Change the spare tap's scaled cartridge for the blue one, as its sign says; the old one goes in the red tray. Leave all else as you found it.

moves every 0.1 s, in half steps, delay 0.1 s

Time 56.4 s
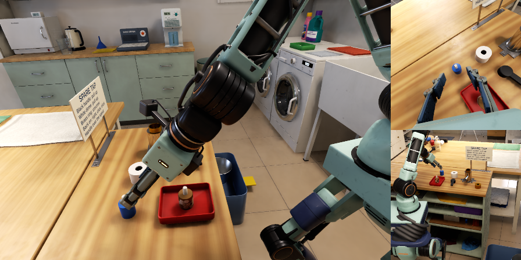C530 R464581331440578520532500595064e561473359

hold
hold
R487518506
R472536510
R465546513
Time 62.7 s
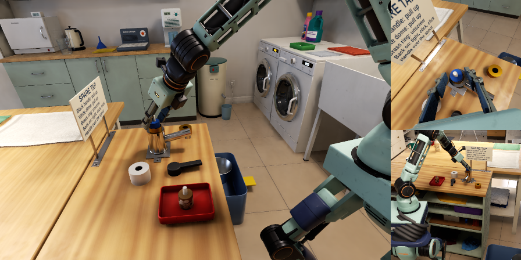C530 R463575398454578542568500574058e568474375

hold
R499496502500498500500
R501476503495496492500
R505454508489492484500
R513442518485488476500e526508545
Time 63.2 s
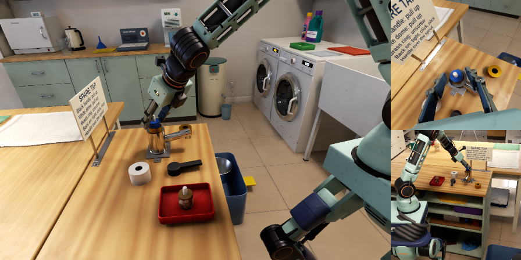C530 R463573399455580541567500574058e569474376

R522446528481484474520
R535460549480482473500
R549474567480484473500
R560492581482484472500
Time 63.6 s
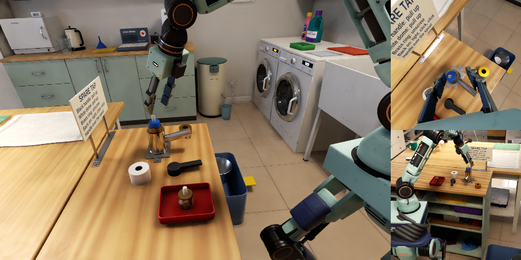C530 R468562405468591526558498581064e575476386

R562506585484484473500
R557534577482486472500
R550562563482486472500
R532586539486488477500
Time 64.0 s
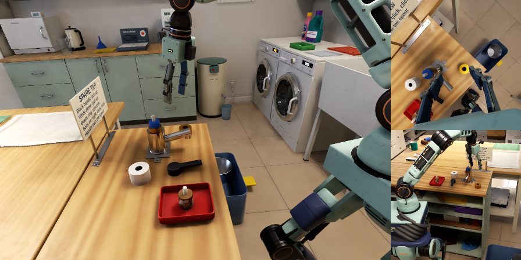C530 R481563422485598510548499588078e576485399

R515590514490490482500
R503576502494494487500
R500554500497496493500e481534519
R501526498499498497500
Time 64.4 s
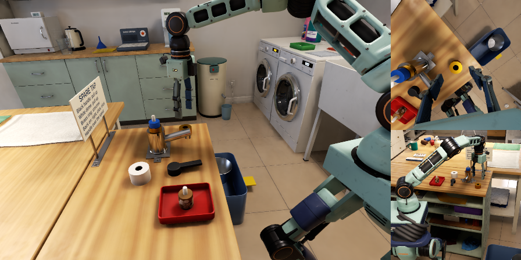C530 R485581427499600500541501591078e569497407

hold
hold
hold
hold
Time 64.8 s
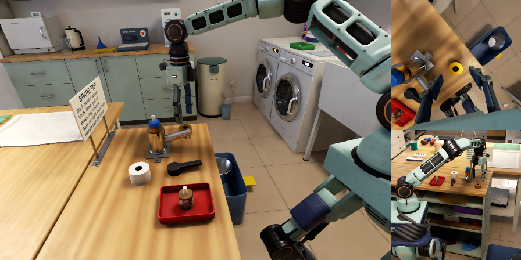C530 R485584427500600500540500592078e569499408

R500528500
R499554497
R499560497
R499546497
R501536498
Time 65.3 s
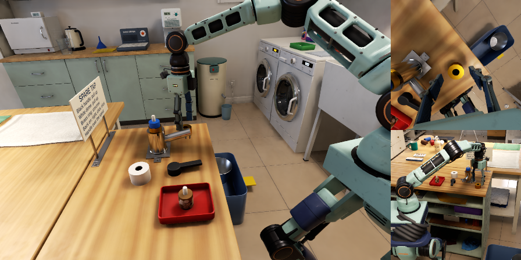C530 R485593426500600499540500592078e567502409

R500530500
R500518500
hold
hold
